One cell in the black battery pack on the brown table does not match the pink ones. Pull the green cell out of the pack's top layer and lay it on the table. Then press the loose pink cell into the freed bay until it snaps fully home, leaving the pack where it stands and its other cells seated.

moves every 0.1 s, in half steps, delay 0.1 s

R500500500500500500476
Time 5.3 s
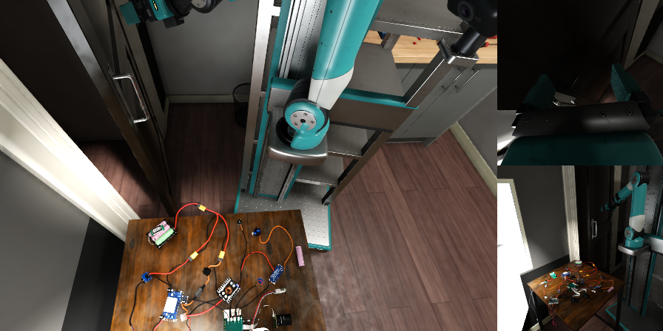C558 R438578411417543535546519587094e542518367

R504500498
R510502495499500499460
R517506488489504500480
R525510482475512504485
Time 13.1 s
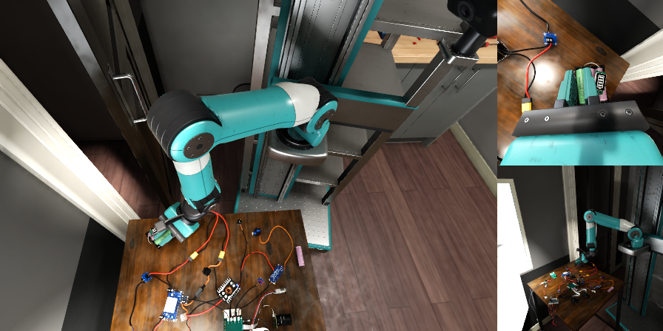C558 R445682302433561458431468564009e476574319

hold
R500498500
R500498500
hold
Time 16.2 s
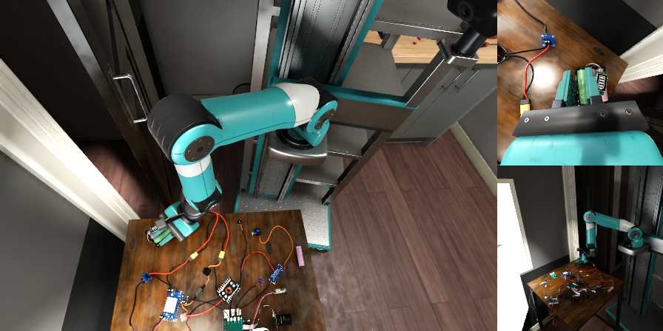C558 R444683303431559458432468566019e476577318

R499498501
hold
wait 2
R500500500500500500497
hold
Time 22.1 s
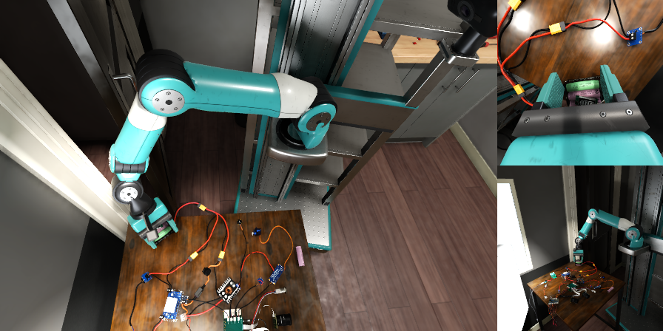C558 R447683304533587463426500433062e464575343

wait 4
R499506501500500500497
R499514501
R499522501
R499528501500502500489
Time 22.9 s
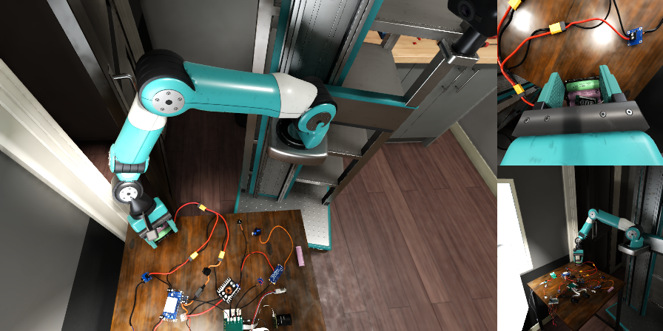C558 R447683304534587463426500433059e464576343

hold
hold
R506528497
R506528497500500500500
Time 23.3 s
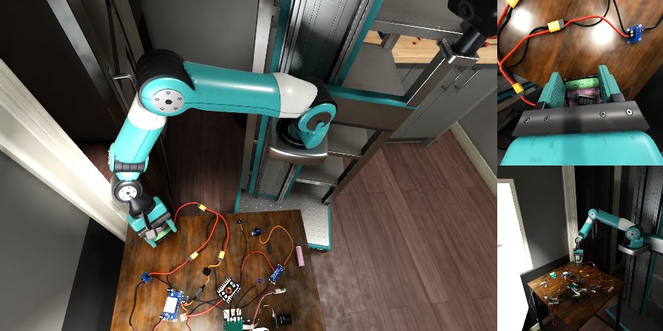C558 R446683305533587463426500433057e464576344

hold
hold
R499502499
hold
hold
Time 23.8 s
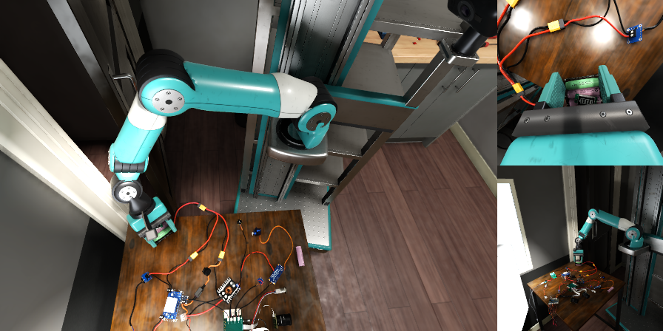C558 R446683305533587463426500433057e464575344

hold
hold
R500500500
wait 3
R500500500500500500503
hold
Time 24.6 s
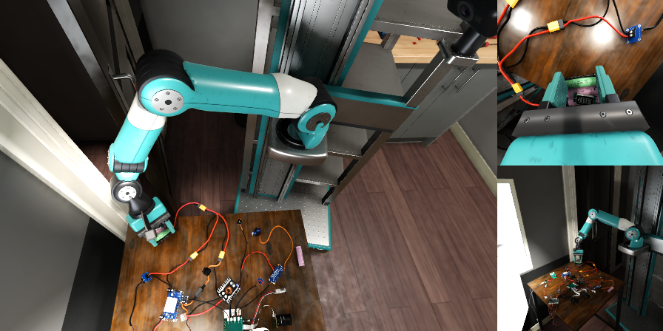C558 R446683305533587463426500433048e464576344

hold
R503496500
R504492498
R503492500
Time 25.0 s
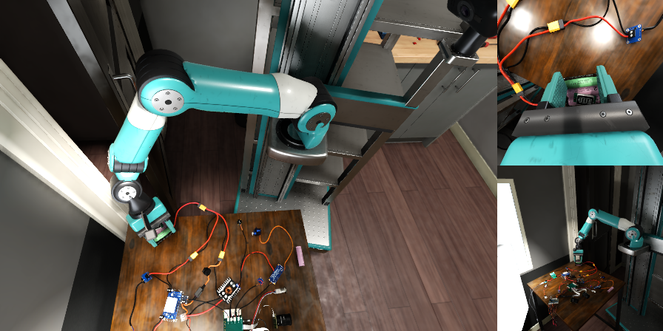C558 R446683305533587463426500433051e464575344

hold
hold
hold
R500502500507500507511
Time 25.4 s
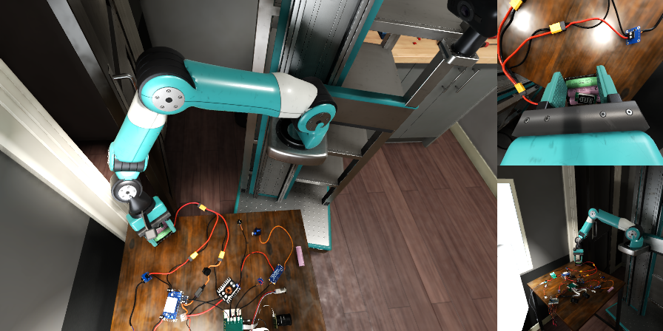C558 R447682305533587463426500433051e464574344

R500502500515500514500
R501502499523500522500
R500504500529500527500
R500506500532500530500
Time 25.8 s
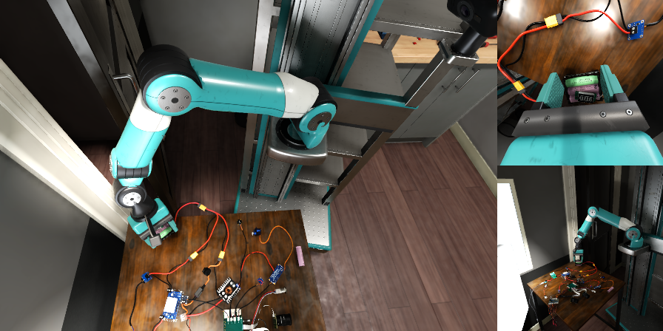C558 R447683305523594474425500433062e467570339

R499508501533500529500
R500508500529500525500
R500508500519500518500
R501506501510500510500
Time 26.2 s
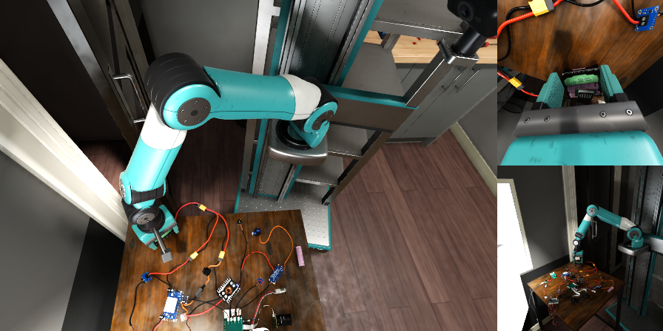C558 R446685305503600496425500433062e476566327

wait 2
R500500500
hold
R499504501
R499508501
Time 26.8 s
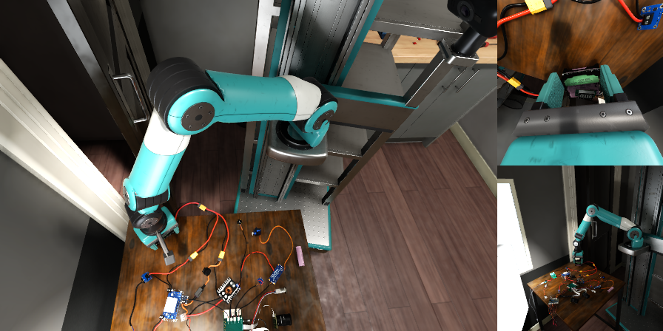C558 R447685305502600498426500433062e476566326

R499514501
R500518500500500500497
R500524500
R500530500499500499487
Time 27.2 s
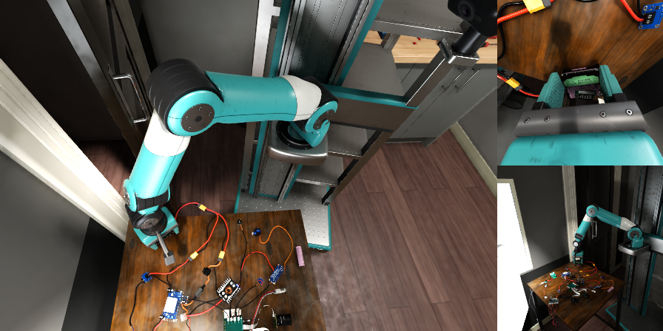C558 R446686305501600499425500433060e476567325

R500532500
hold
hold
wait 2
R504528498488498489504
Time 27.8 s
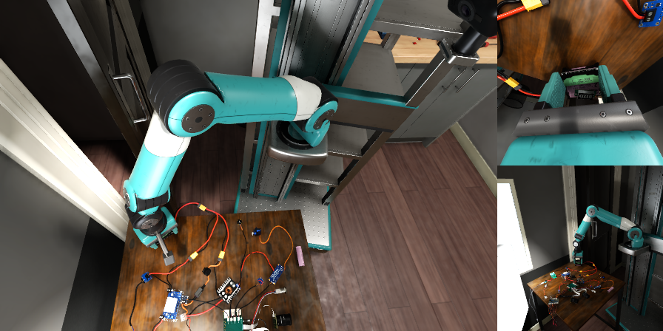C558 R446686305501600499425500434057e476567325

R504528498483498484500
R503528500484500485500
hold
hold
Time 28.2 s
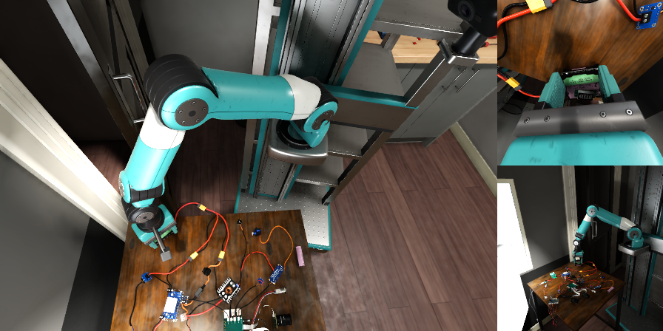C558 R446685305507599492425500434057e474567329

hold
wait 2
R504528498485498486500
R504526498477500478500
R504528501481500482500
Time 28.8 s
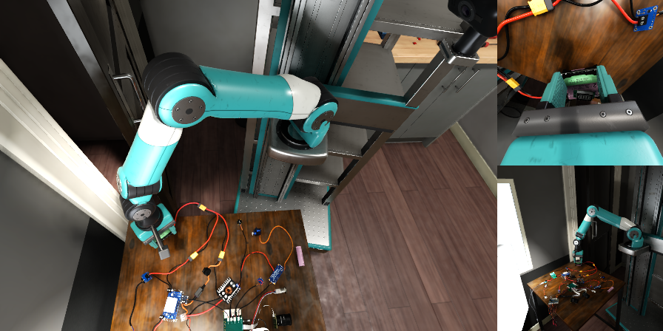C558 R446685305512598487426500433051e473568331

hold
hold
hold
R499502499500500500500
hold
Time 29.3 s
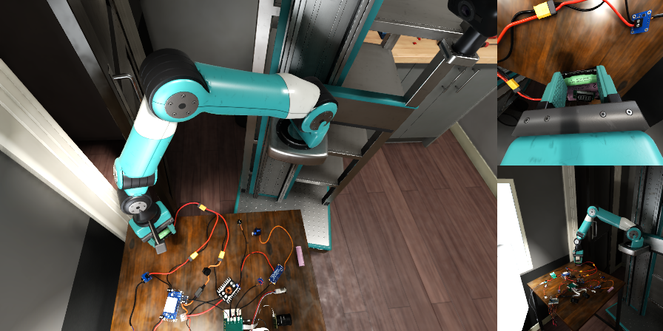C558 R446685305516597481426499433051e470569335

hold
hold
hold
R503500500507500504500
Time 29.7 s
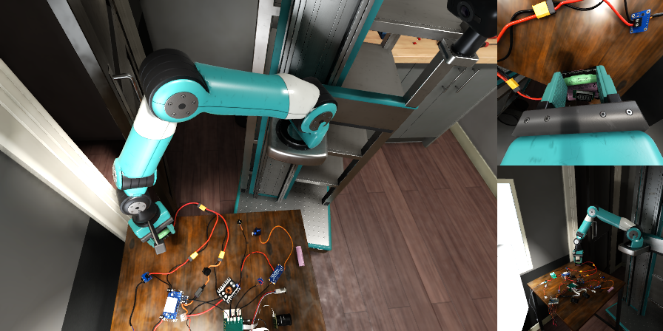C558 R445685305515597481426499433051e470569335

R506498500516502512500
R506500500522502518500
R506502500520500519512
R503502500513498512500
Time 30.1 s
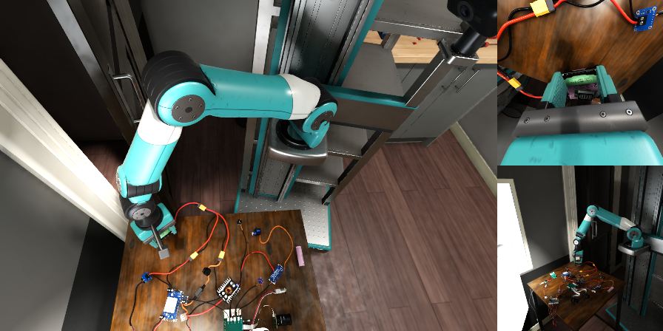C558 R446685305507600493425500434052e475566328

hold
hold
hold
R500506500501500501500
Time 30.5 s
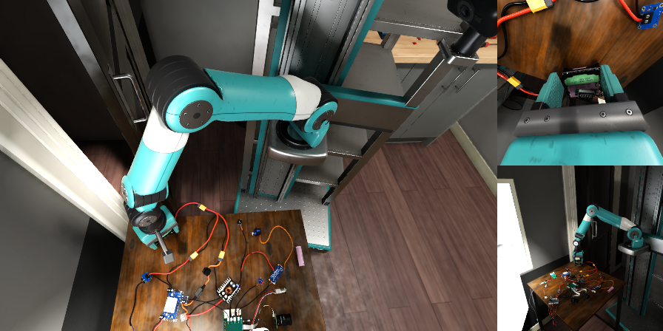C558 R446685305503600497426500433063e476566327

R500510500504500504500
R501510499
R501510499
R501512499
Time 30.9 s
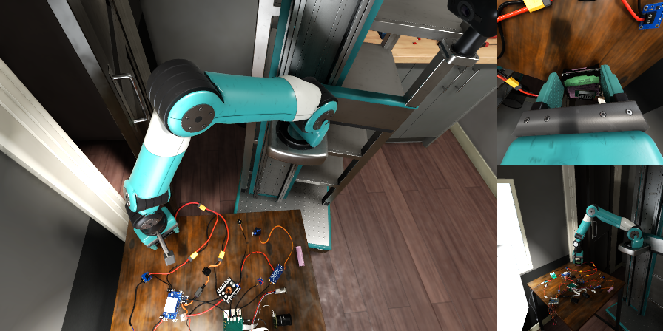C558 R446686305501600499426500433063e476567325

R500510500500500500483
hold
hold
hold
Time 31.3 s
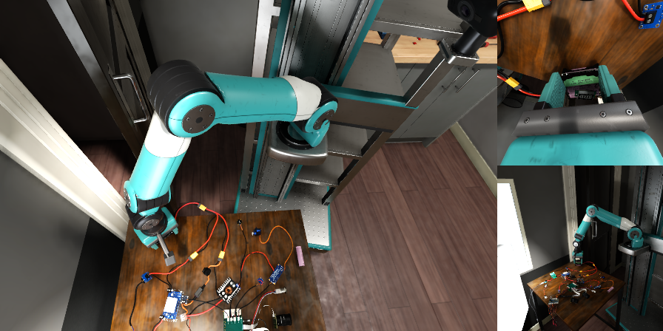C558 R446686305500600500426500433057e476567325

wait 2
R501512499491500492500
R501512499487500488500
R500512500488500489500
hold
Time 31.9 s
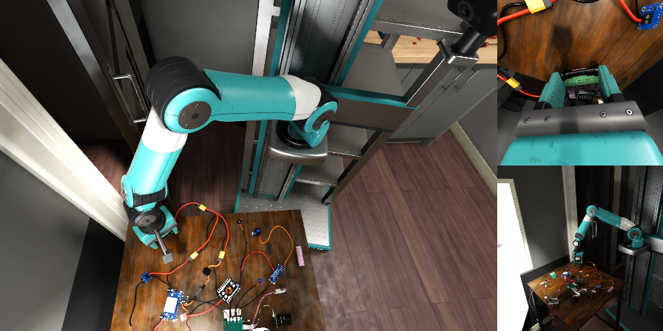C558 R446685305505600494426500433057e475567328

hold
hold
R500516500503500503500
R500516500507500507500
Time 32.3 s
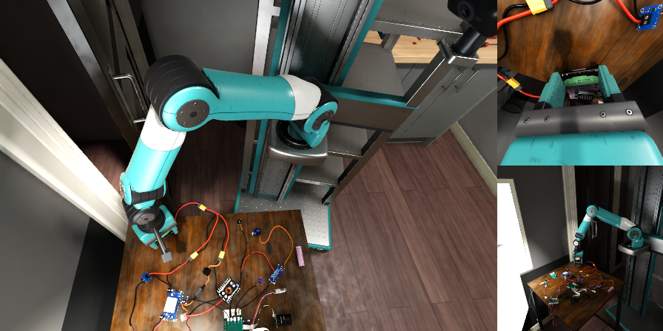C558 R446685305506600494426500433057e474567328

hold
hold
hold
R503512500475500477500
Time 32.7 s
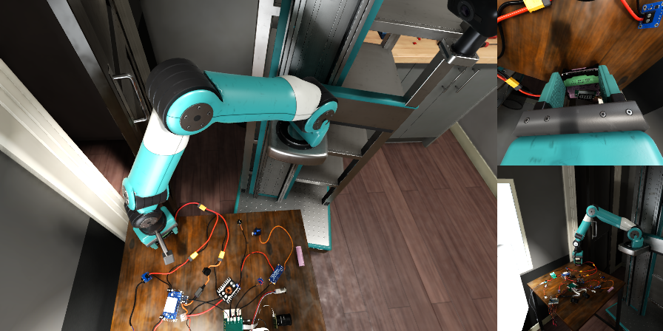C558 R446686305502600498426500433057e476567326

R500506500455500457500
R500502500506500505500
hold
hold
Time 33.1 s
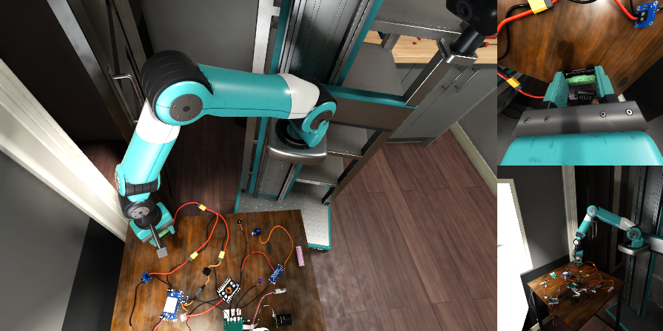C558 R447685304506600494426500433046e472568331

hold
R501502499
R500502500500500500532
R497500503500502500500
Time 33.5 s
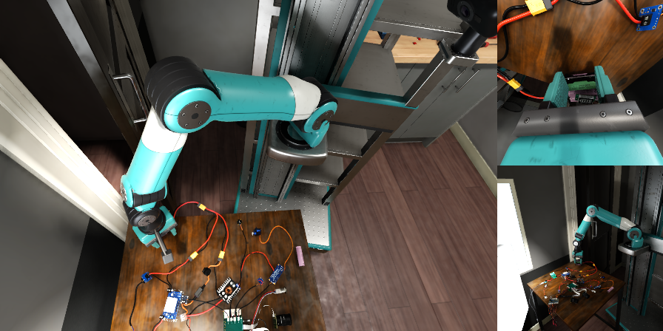C558 R446685305505600495426500433047e475567327

R495498506501506501500
R493498507503506503500
R495500506503504503500
R496504504
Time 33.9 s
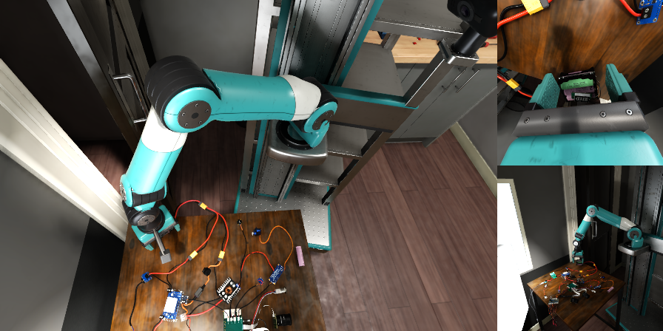C558 R445685306503600497423500436078e475567327

R497508503501500501500
R499510501
R499514501
R499516501
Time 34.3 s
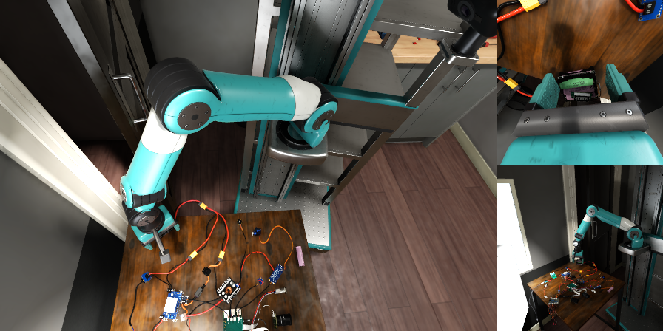C558 R445686306503600498423501436078e475567327

hold
hold
R500504500
R500494500
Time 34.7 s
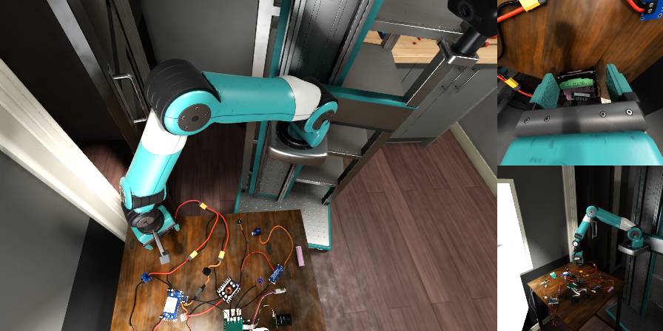C558 R445686306504600499423502436078e475567327

R503494503496496502500
R506494505497494503506
R510498507499494501500
R509500505
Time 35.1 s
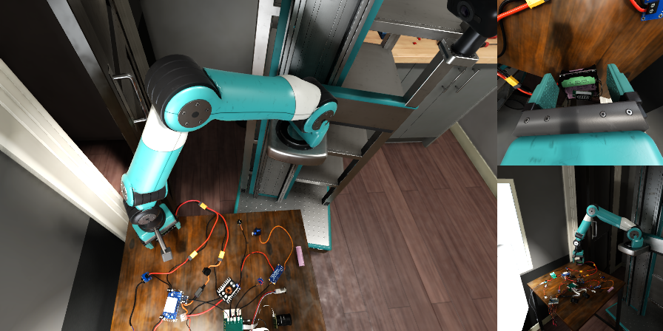C558 R446685307502600498425500434084e475566327

R507502504500498500500
hold
R500498500
hold
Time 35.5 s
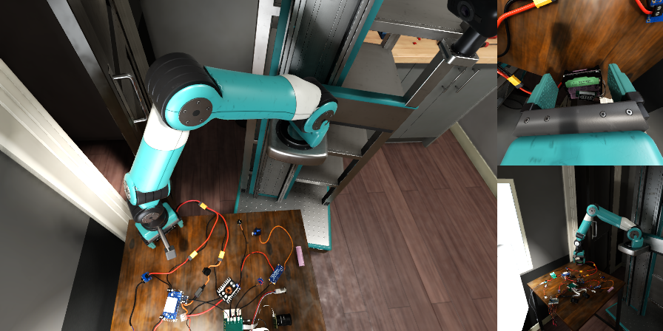C558 R447685308502600498426500433084e476565328

hold
hold
R500508500500500500494
R500514500500500500490
R500512500
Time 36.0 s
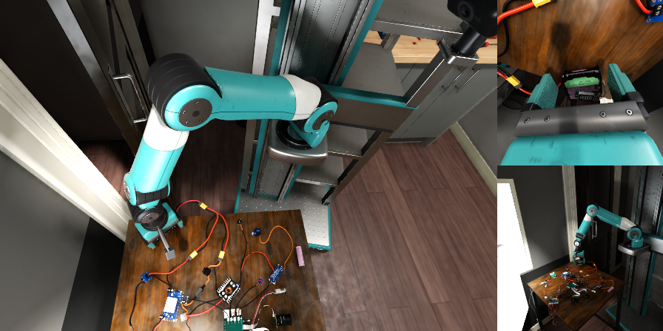C558 R447686308502600498426500433075e475566328

R500508500
hold
hold
R500500500500500500487
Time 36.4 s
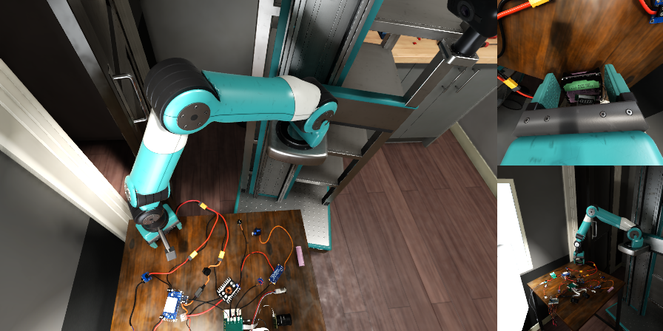C558 R447687308502600497426500433074e475567327

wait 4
R500500500500500500504
hold
R503500497500498500500
R504500493500496500500
R507500487500494500500
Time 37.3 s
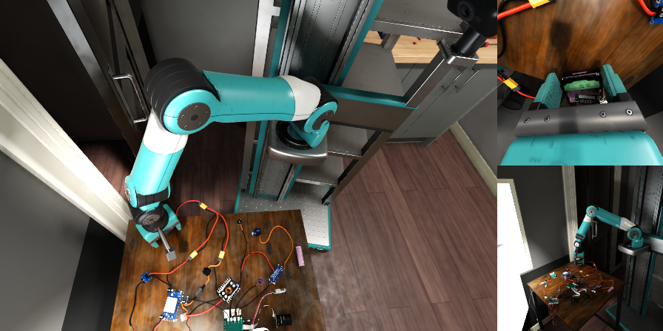C558 R447687307502600498426500432068e475567327

R508500486500492500500
R509500484500492500500
R508500483500492500500
R507500487500494500500
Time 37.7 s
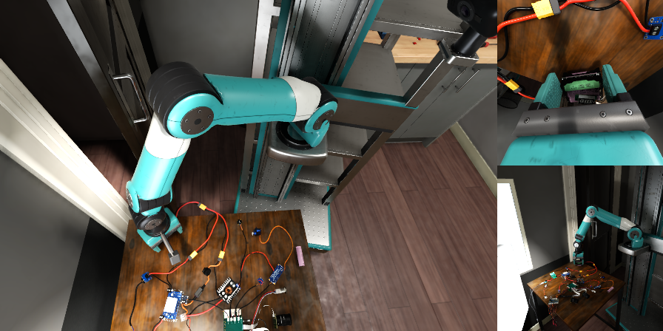C558 R448687304503600498430500429068e476567325

R504500490500496500500
R501500496500498500500
hold
hold
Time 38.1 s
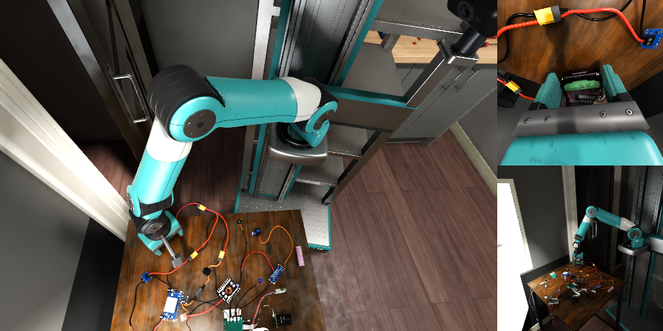C558 R449687303503600498432500427068e477568324

R500504500
R500508500
R500512500
R500514500
R500514500
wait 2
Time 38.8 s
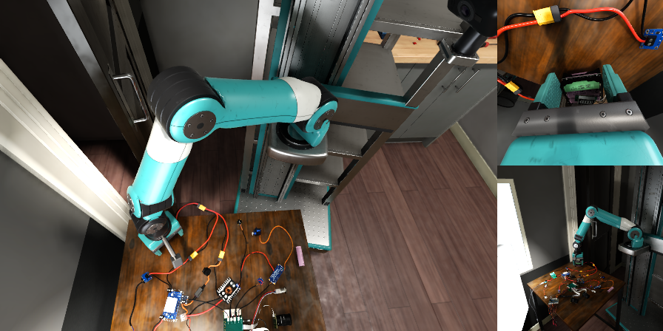C558 R449688303502600498432500427068e477568323

hold
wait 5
R500510500499500499490
hold
R500512500
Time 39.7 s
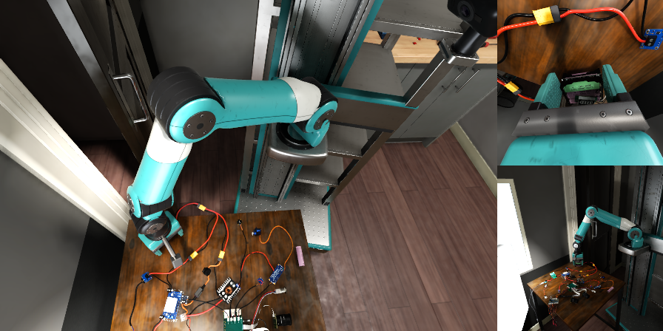C558 R449688303502600498432500427068e476568323

R500514500
R500516500
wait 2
R501508501
R501502501500500500510
R501500501500500500509
hold
R500500500
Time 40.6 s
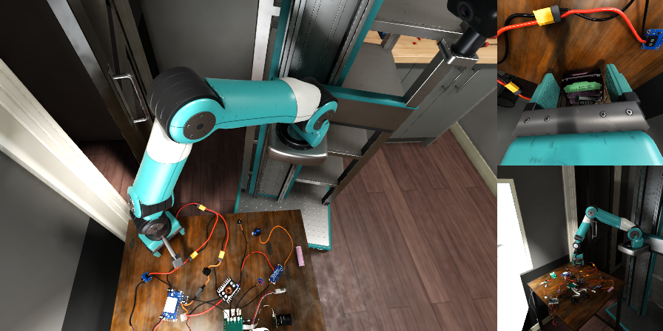C558 R449688303502600498432500427077e477568323

R500498500
R500492500
R500486500
R500484500
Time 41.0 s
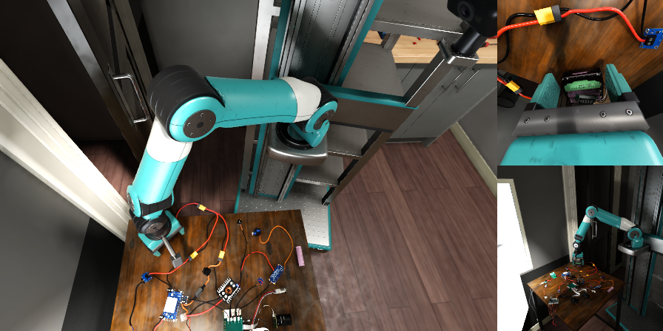C558 R449687303503600498432500427077e477568324

R500486500
R500492500
hold
hold
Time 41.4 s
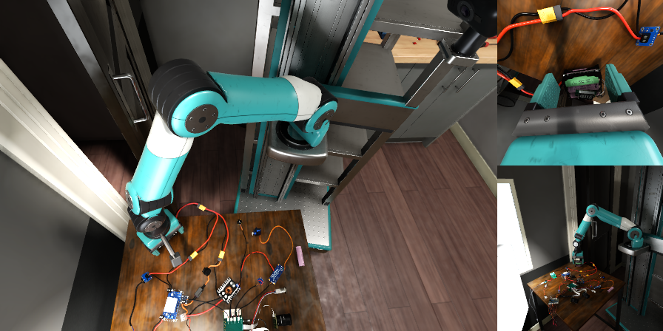C558 R449685303502600498432500427077e478566324

R496502504500500500485
R492502506501500501500
R493502504
R499500501
hold
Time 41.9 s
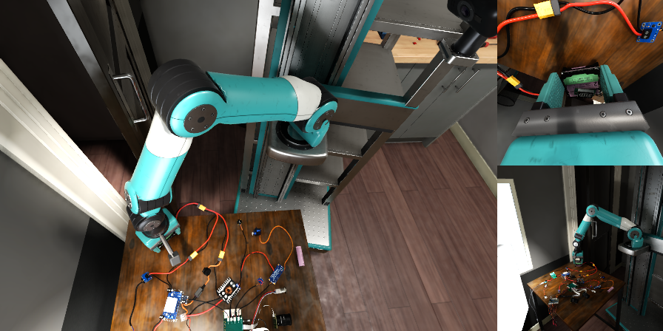C558 R448685303502600498432500427062e477566325

hold
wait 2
R500506500
R500510500
hold
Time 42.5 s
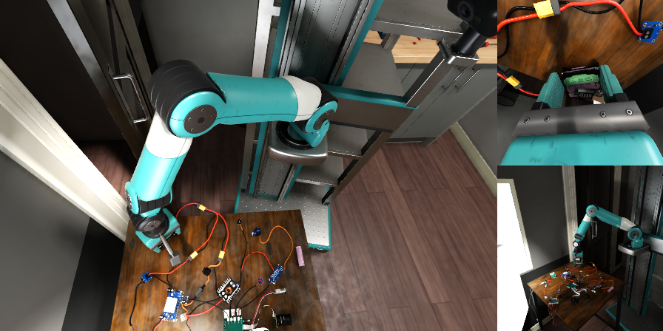C558 R448686304502600498432500427062e477566324

R500506500500500500484
hold
hold
hold
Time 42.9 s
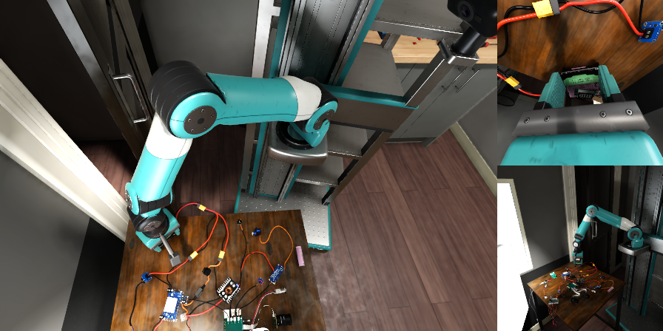C558 R448686304501600499432500427057e477566324

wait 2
R500512500499500499500
R500516500497500497500
R500522500
R503528500
R504528498496500496500
hold
